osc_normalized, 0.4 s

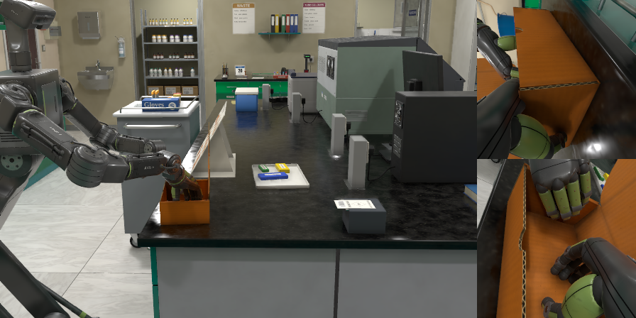R 508 -52 17, 0 2 -100, 49 87 2, 33, tips 15 26 123, 21 74 125, 4 74 125, -13 76 122, -28 78 110. L 529 92 29, 72 -4 -69, 2 100 -5, 6, tips 13 -37 123, 21 -57 123, 4 -58 124, -12 -60 120, -27 -61 110. Base. Camera 568 -1660 600, 8 97 -25, 100 -8 -1

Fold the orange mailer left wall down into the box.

[0.008, 0.000, -0.005, 0.000, 0.000, 0.000, 0.17, 0.000, 0.000, 0.000, 0.000, 0.000, 0.000, 0.000, 0.000, 0.000, 0.000, 0.000, 0.000, 0.000, 0.000, 0.000, -0.024, 0.004, 0.198, -0.010, 0.152, -0.039, 0.55, -0.012, 0.111, 0.017, 0.004, -0.065, 0.008, 0.000, -0.072, 0.003, 0.004, -0.050, 0.007, 0.001, -0.050, 0.000, 0.001, -0.001, -0.002]
